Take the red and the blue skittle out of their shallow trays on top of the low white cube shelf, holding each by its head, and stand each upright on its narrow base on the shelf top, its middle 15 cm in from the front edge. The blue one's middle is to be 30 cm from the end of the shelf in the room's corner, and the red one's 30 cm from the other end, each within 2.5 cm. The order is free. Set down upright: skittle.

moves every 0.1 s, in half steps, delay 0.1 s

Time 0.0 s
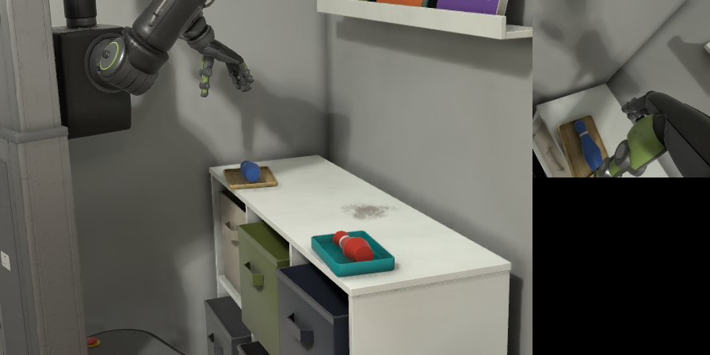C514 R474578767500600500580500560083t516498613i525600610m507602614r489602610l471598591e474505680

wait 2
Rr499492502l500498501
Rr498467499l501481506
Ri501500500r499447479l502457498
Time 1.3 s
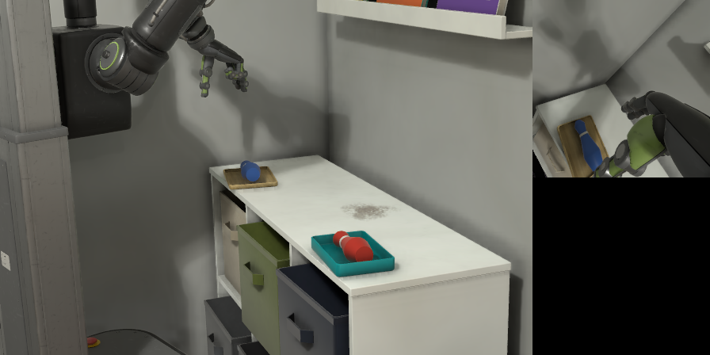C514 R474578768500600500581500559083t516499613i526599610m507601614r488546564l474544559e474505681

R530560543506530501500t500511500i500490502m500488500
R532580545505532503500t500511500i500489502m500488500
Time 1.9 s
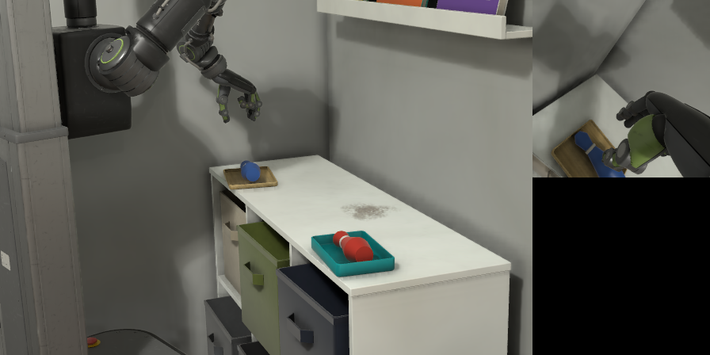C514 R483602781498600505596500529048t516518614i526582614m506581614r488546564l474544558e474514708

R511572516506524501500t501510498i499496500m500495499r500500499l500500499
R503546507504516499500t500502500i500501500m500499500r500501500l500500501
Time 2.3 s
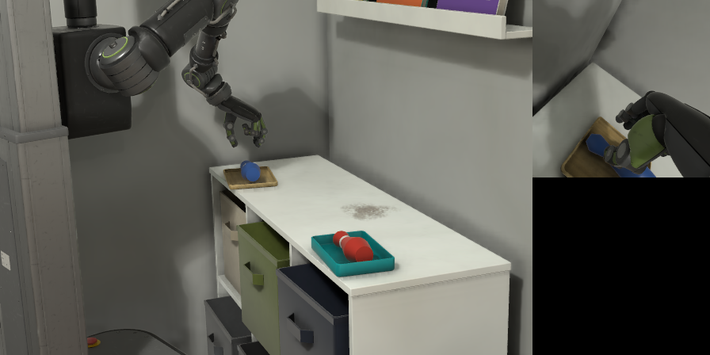C514 R485615784499600509599500515039t517522613i525577614m506578614r488547563l474544558e474520716

hold
hold
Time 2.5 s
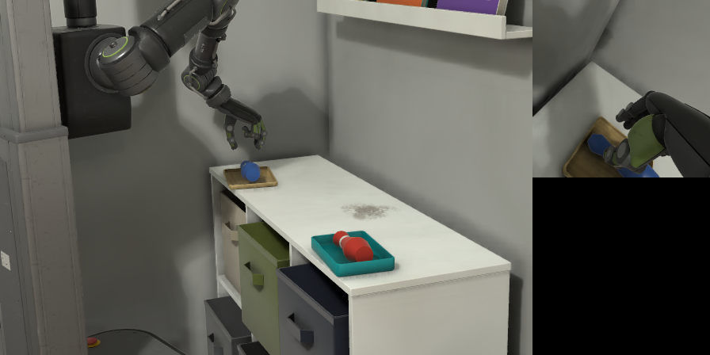C514 R485615784499600509599500515042t516520613i525579614m506579614r488546564l474544558e474521716

hold
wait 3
R498526498
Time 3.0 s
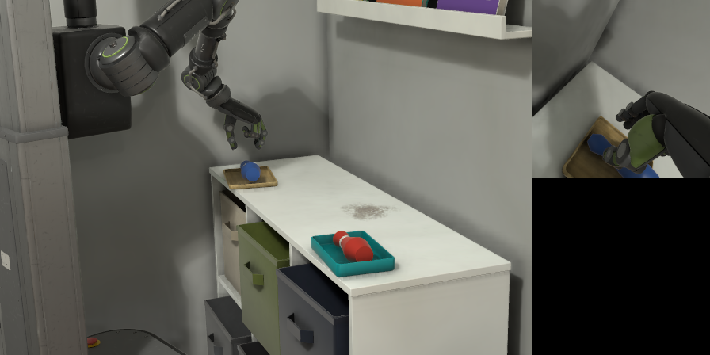C514 R485615784499600509599500515043t516520613i525579614m506579614r488546564l474544558e474520716

R498554498
R500562500
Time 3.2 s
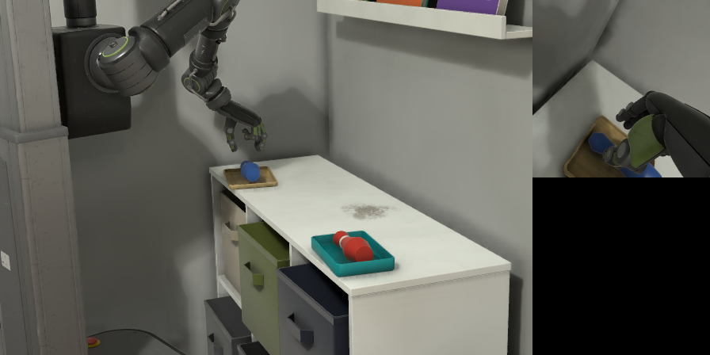C514 R485620783499600509599500515043t516520613i526579614m506579614r488546564l474544558e474523718

R500550502
R498534502500500500500
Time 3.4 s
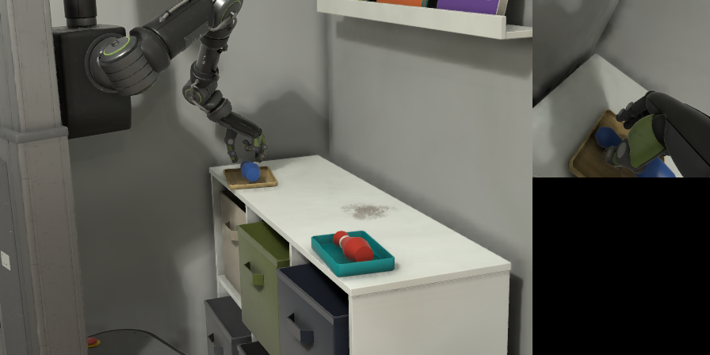C514 R485626784499600509599500515043t516520613i526579614m506579614r488546564l474544558e474527720

R498522502t500503500i500497500m500498500
R498512500t500507499m500497499r500500499l500500499
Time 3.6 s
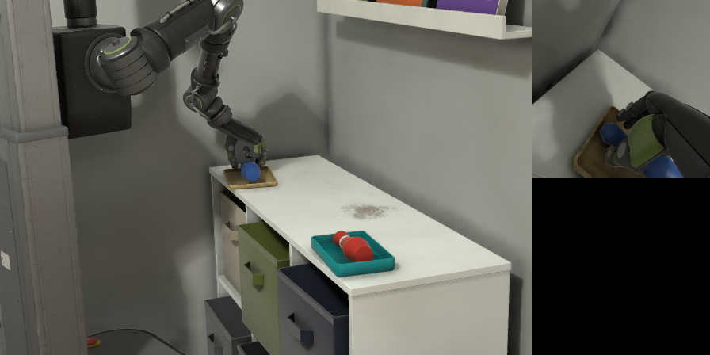C514 R485628784499600509599500515042t516520613i526579614m506579614r488546564l474544558e474528721

R500506500t500503500i500498500m500498500
Rt500506499i500499500m500497500
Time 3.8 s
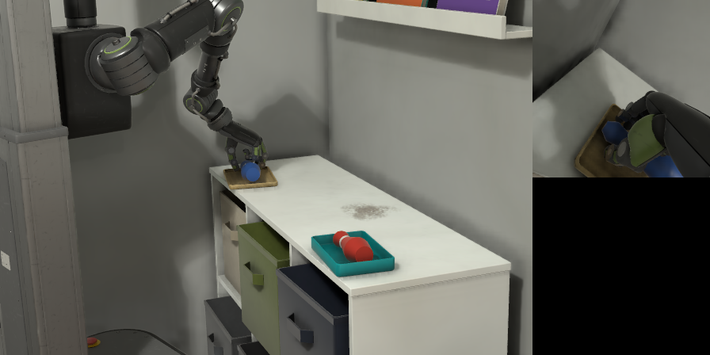C514 R485629784499600509599500515036t516525613i525577614m506577614r488546563l474544558e474529722

Rt501512497i500495500m500494499r500500498l500500498
Rt500498500i500501500m501500500r500500501l500500501
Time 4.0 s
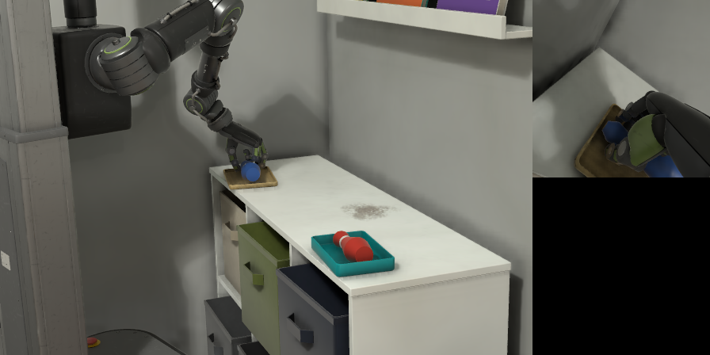C514 R485629784499600509599500515029t516529612i525575614m506574614r488546563l474544557e474529722

Rt500500501i500498500m500497500r500500501l500500501
Rt500494502i500501500m500492501
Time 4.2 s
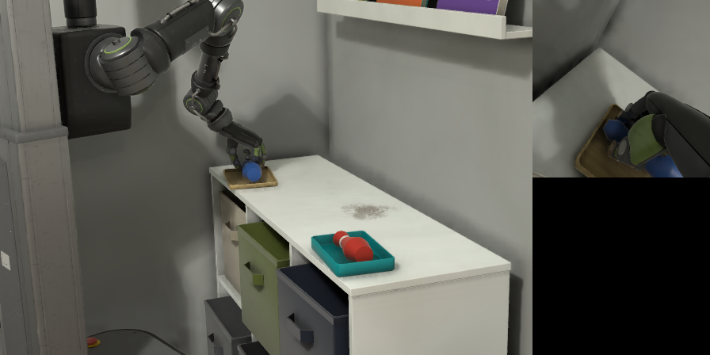C514 R485629784499600509599500515030t516528613i525575614m507574614r488546563l474544558e474529722

Rt500497501m500489500
Rt500506499i500496500m500498499
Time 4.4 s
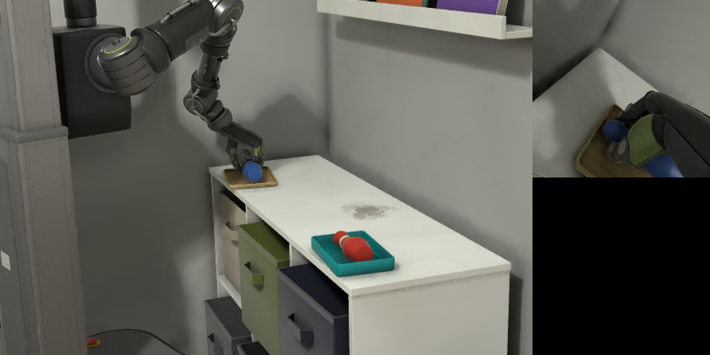C514 R485629784499600509599500515029t516526614i525575614m507567615r488546564l474544558e474529722

Rt502523493i499487499m500495497r500500498l500500498
Rt504534486i499482497m499490495l501500498
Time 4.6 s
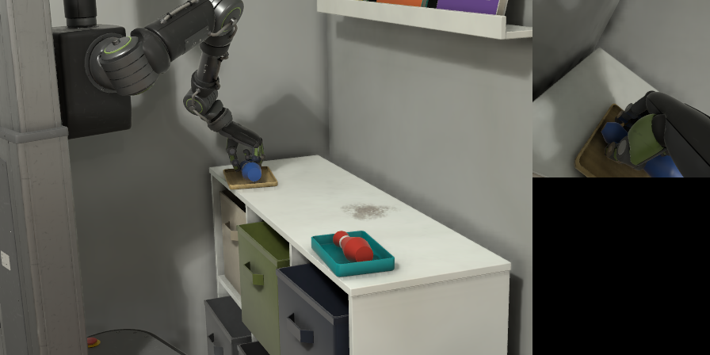C514 R485629784499600509599500515023t516530613i525571614m507568614r488546563l474544558e474529722

R498488500t503523491i499487498m499489496r500500498l501500498
R498468500t503522491i499486497m499487495r500500498l501500498
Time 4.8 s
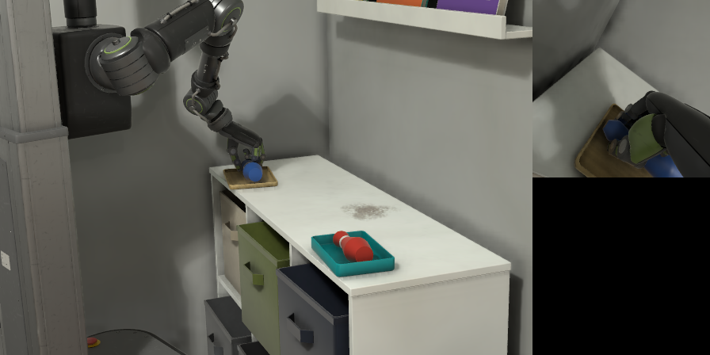C514 R485629784499600509599500515021t516532612i526571614m507568614r488546562l474544556e474529722

R503454495504504501500t504523491i498486497r500500498
R511452486514510501500t504524490r500500498l500500498
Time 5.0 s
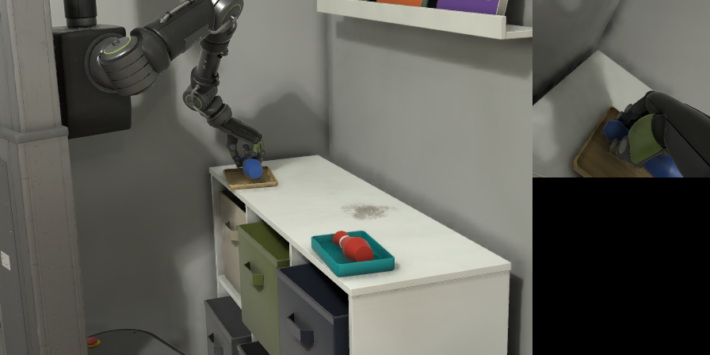C514 R485624784499600510599500514021t516531613i526570614m506568614r488546561l475544555e474526719

R519454477526516503500t505528488i498485497m500486495r500500498l500500498
R522456472532520502500t505532485i499483496m499485494r500500498
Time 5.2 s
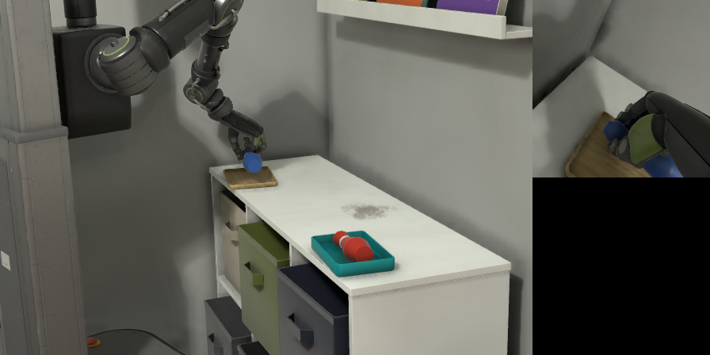C514 R487620782499598518600500509021t516531613i525570614m507567614r488546559l475544554e476522715

R517466477526518501500t506533484i499482496m499484493r500500498l500500498
Rr500500498
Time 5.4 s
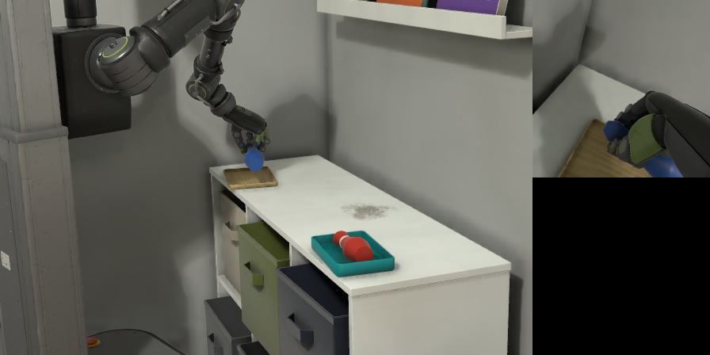C514 R489616780499596527600500503021t515531613i526570614m506567614r488546558l475544553e477520712

R500496498502502500500r500500498
hold
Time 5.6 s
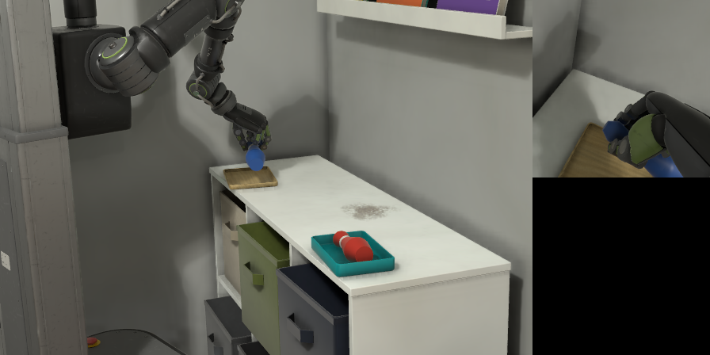C514 R489615779500595530600500501021t515531613i526569614m506567614r488546557l475544552e477519710

hold
R506492491508506500500
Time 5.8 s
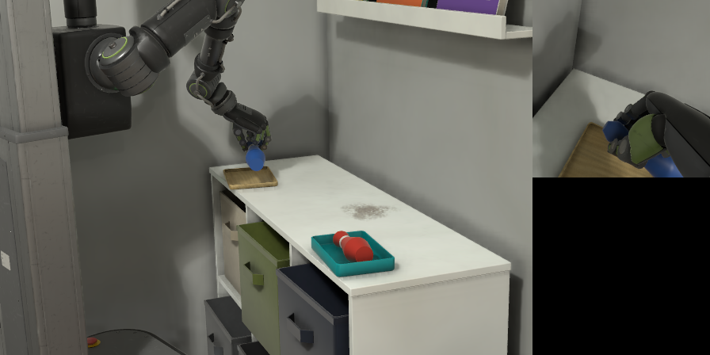C514 R489615779499595530600500501021t515531613i526569614m506567614r488546556l475544552e477519710

R511486484516512499500
R517478477524518501500
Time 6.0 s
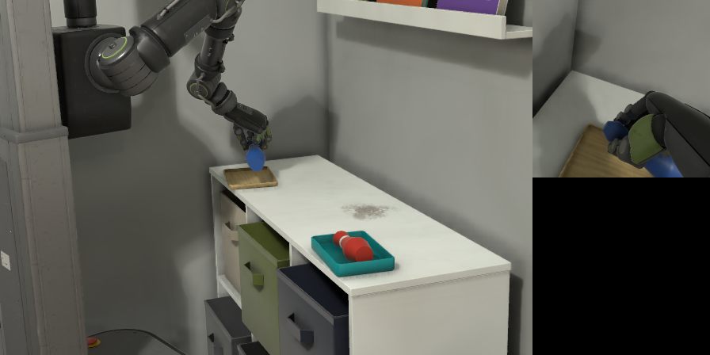C514 R491614778501594535600500497021t515531613i526569614m506567614r488546556l475544552e478518708

R520472473531522500500
R520470473533522499500
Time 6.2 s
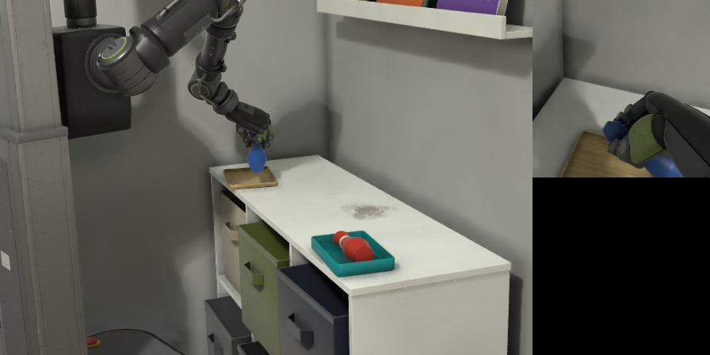C514 R493611775504589545599501490021t515531613i526569614m506567614r488546556l475544552e479517704

R520470471533522497500
R520470471533522497500
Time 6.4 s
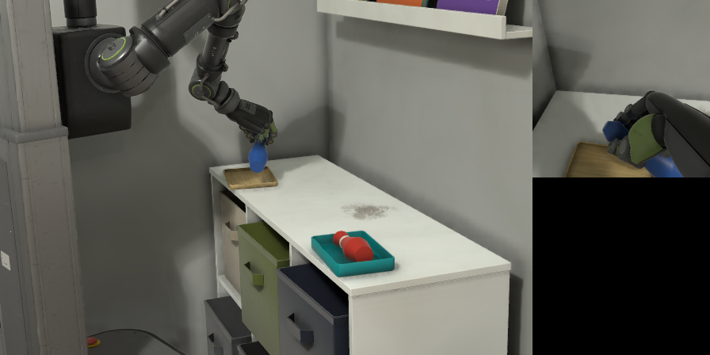C514 R495608773508583555598502482021t515531613i526569614m506567614r488546556l475544552e481516700

R520470471534520495500
R522472472534518493500t508533484r500501499l500501499
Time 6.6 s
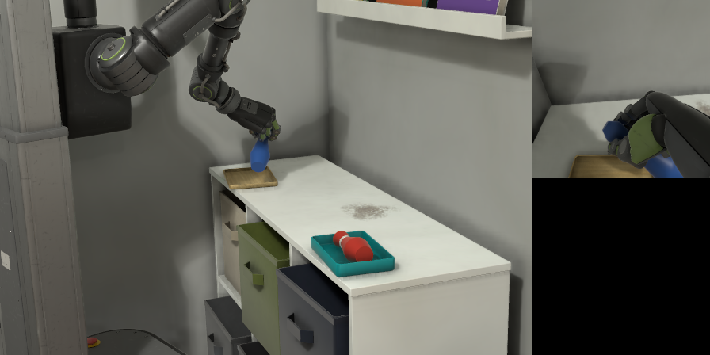C514 R497606771512578561597503477021t515531613i526569614m506567614r488546556l475544552e481516698

R522474472534518493500
R522476470536516491500
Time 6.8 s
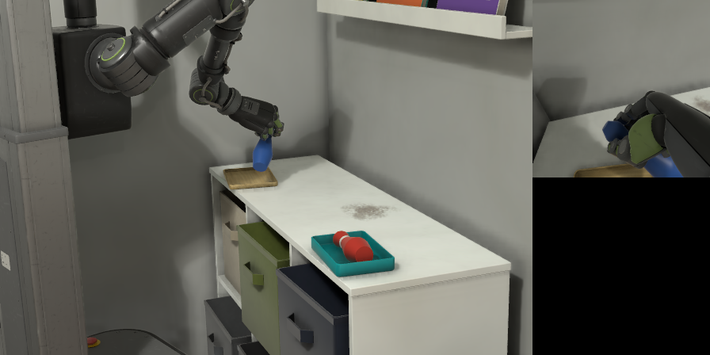C514 R500603768518569570596504471021t516531613i526569614m506567613r488547556l474545551e483517694

R522478470537512489500
R525480468537510489500
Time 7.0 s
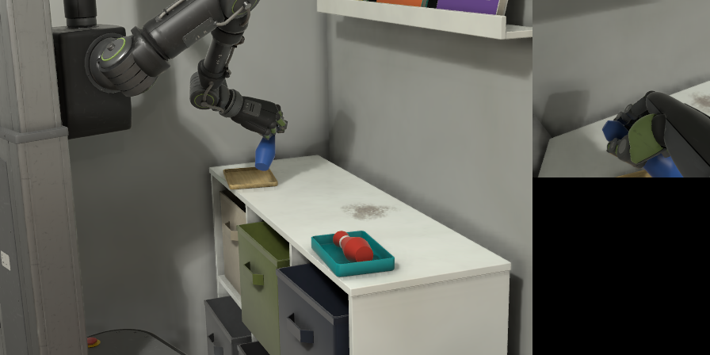C514 R503599764526556579594505466021t516531613i526569614m506567613r488547556l474545551e485519689

R527482469537506489500
R527488469537504487500
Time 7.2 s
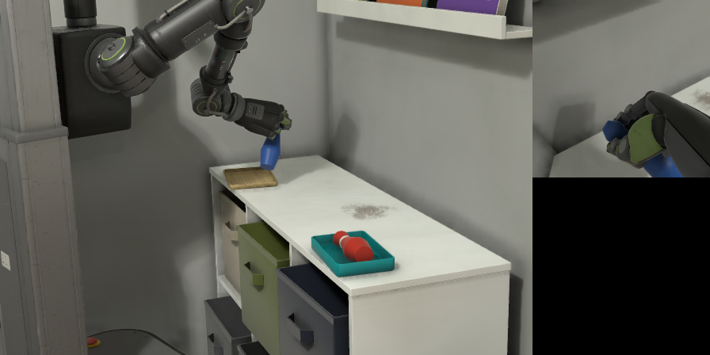C514 R506597761529545585593506464021t516531613i526569614m506567613r488547556l474545551e487521686

R526494471537500487500
R526502471537498487500
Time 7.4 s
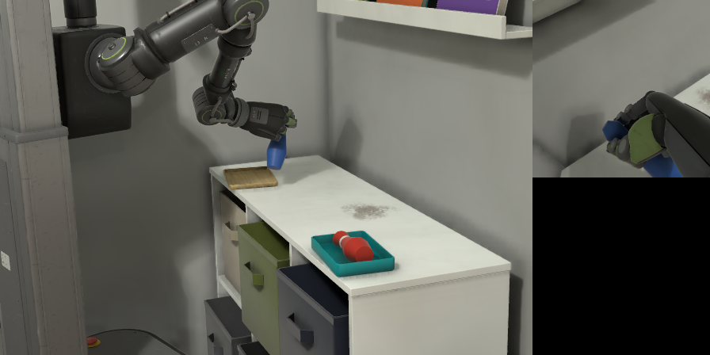C514 R508596759531535588593506464021t516531613i526569614m506567613r488547556l474545551e488522685

R526506471537494487500m499486494r500501499l500501500
R526512471537492487500
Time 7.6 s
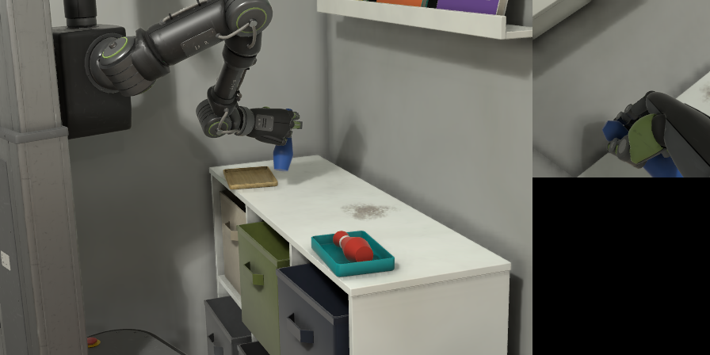C514 R511597756532521592594507466021t516531613i526569614m506567613r488547556l474545551e490526683

R526514471537490489500
R526516473536488491500
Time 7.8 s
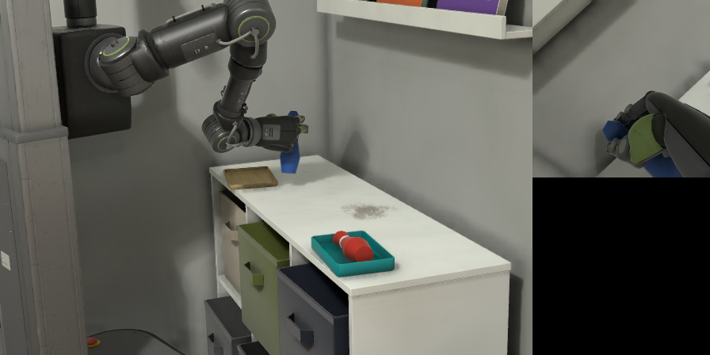C514 R514598753529507595595507470021t516531613i526569614m506567613r488548555l474546551e492531681

R526516475536488491500
R521512478532488492500
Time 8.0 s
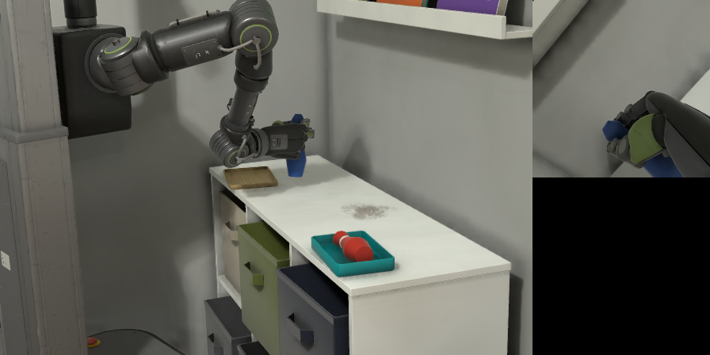C514 R517599750525494597597507475021t516531613i526569614m506567613r488548555l474546551e493535680

R516508481524490495500
R508502489513494498500
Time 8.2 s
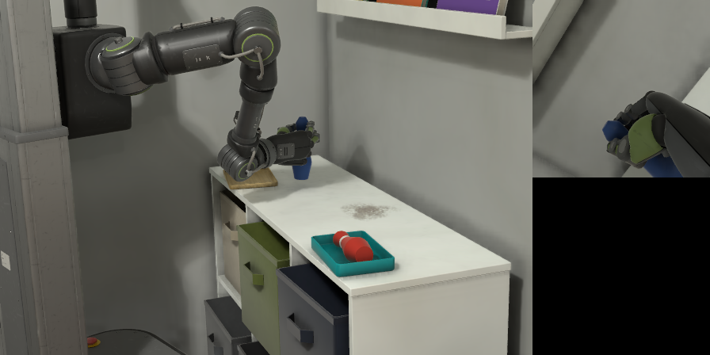C514 R519600747520481596598507481021t516531613i526569614m506567613r488548555l474546551e495542680

hold
Ri497482495
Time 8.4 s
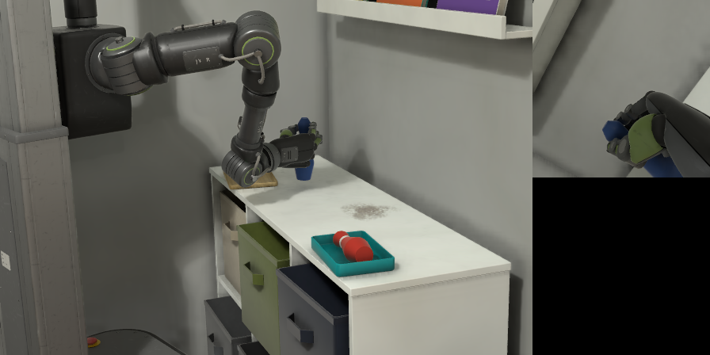C514 R520600746519479596598508482021t516531613i526569614m506567613r488548555l474546551e495542679

hold
hold
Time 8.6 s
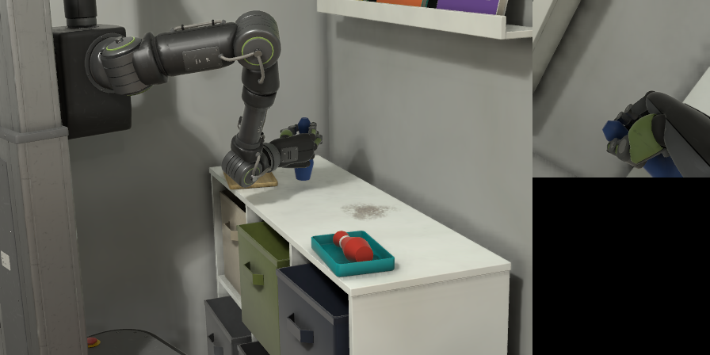C514 R520600746519479596598508482021t517531613i525570614m505567613r488548555l474546551e495542679

hold
R497510504496500491500
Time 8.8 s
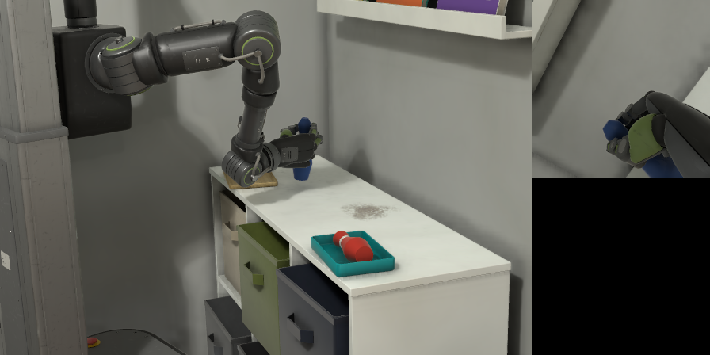C514 R520600746519479596598508482021t517531613i524570614m505566613r488548555l474546551e495542679

R499520506491500482500
R499522506491500486500
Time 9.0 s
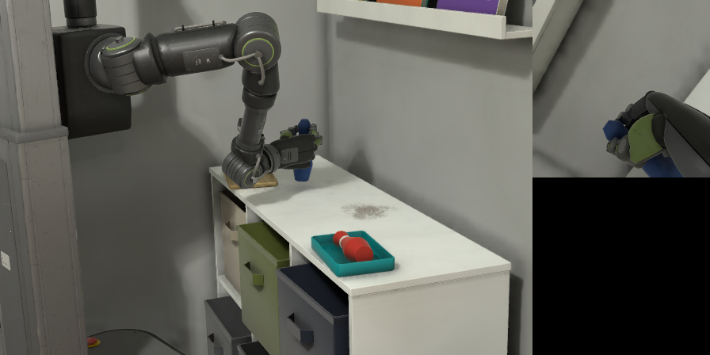C514 R519602747518481596598504482021t517531613i524570614m505566613r488548555l474546551e495543680

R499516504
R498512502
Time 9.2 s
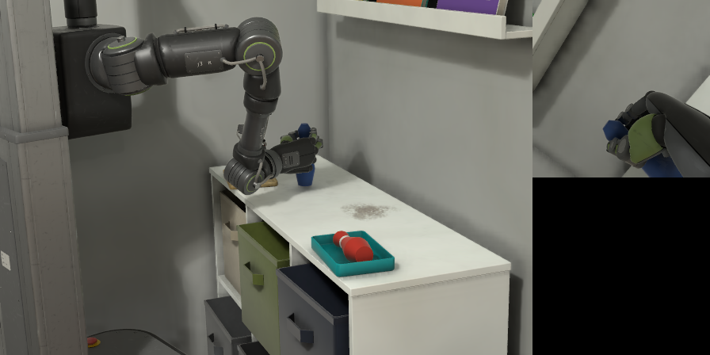C514 R520605747518483597598499482021t517531613i524570614m505566613r488548555l474546551e495546683

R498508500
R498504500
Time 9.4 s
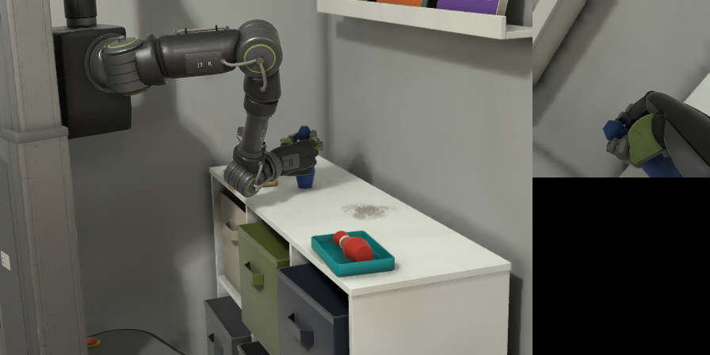C514 R520606747518483597598499482021t517531613i524570614m505566613r488548555l474546551e495547683

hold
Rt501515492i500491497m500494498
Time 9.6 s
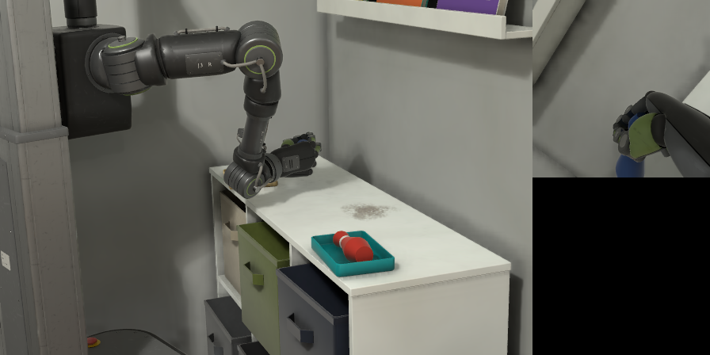C514 R520606747518483597598499482000t520551606i524560612m505556609r488548555l474546551e495547683

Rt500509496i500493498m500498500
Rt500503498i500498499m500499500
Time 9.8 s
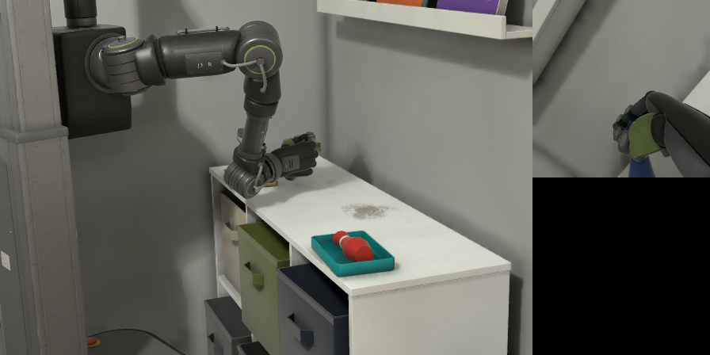C514 R520606747518483597598499482000t520550607i524560612m505556609r488549555l474546551e495547683

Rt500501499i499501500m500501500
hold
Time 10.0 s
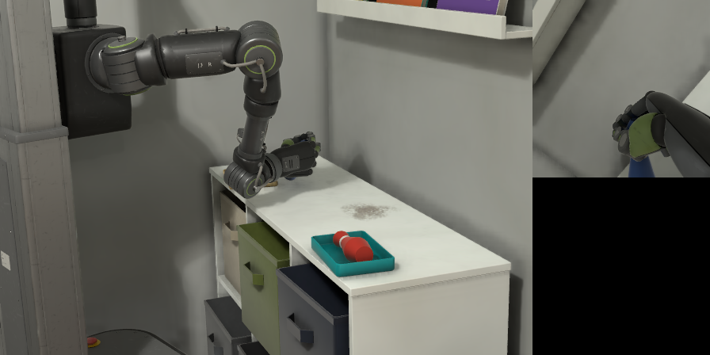C514 R520606747518483597598499482000t521548607i524561612m505557610r488549555l474546551e495547683

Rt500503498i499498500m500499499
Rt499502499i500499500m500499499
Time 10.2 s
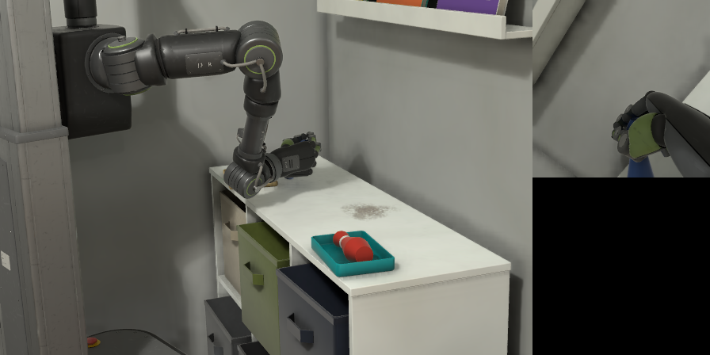C514 R520606747518483597598499482000t521547607i524562612m505557610r488549555l474546551e495547683

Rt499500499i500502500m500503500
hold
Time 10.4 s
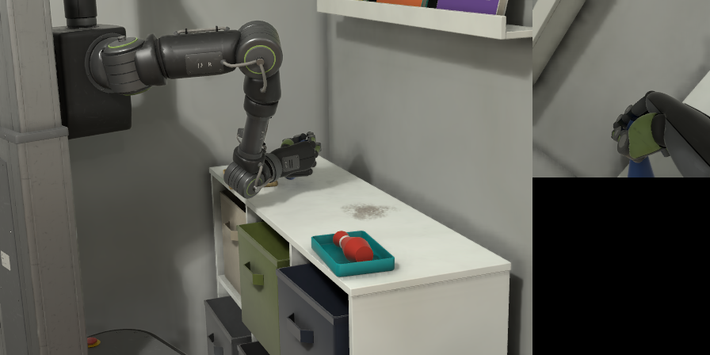C514 R520606747518483597598499482000t521546608i524562612m505557609r488548555l474546551e495547683

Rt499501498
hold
